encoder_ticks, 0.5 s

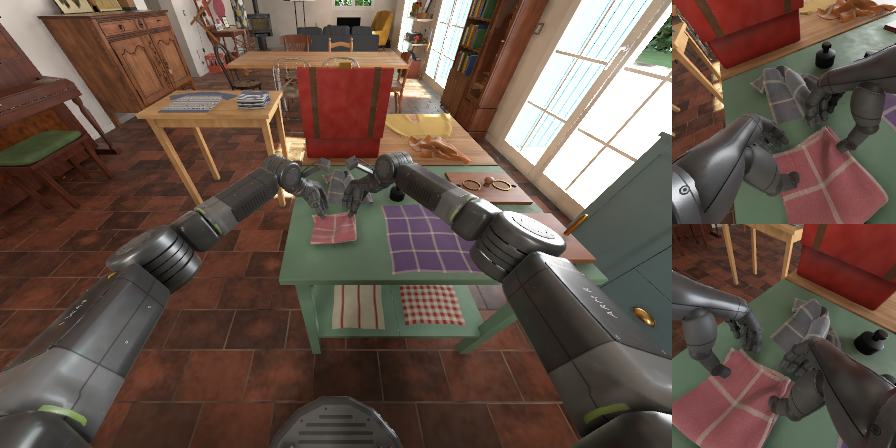R joints 81 15 -75 48 81 -56 26, 675 -42 40, -22 34 -91, 97 21 -16, 46, tips 15 17 124, 21 77 125, 4 77 125, -12 77 122, -28 79 109. L joints 76 16 -67 57 65 -60 43, 668 39 39, -17 -37 -91, -99 6 16, 45, tips 15 -17 124, 21 -77 125, 4 -77 126, -12 -77 121, -27 -80 109. Torso joints 238. Base. Head 0 40. Camera 125 0 528, 70 0 -71, 0 -100 0
2972,2217,1194,2600,2970,1416,2349,46,15,17,124,21,77,125,4,77,125,-12,77,122,-28,79,109,2915,2233,1284,2701,2787,1371,2532,45,15,-17,124,21,-77,125,4,-77,126,-12,-77,121,-27,-80,109,238,0,0,2048,2047,2504

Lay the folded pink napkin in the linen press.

2983,2302,1135,2803,2806,1510,2582,46,15,17,124,21,77,125,4,78,125,-12,77,121,-28,80,109,2908,2296,1272,2827,2733,1441,2538,46,15,-17,124,21,-77,126,4,-77,126,-12,-77,121,-27,-80,109,237,0,0,2048,2048,2504
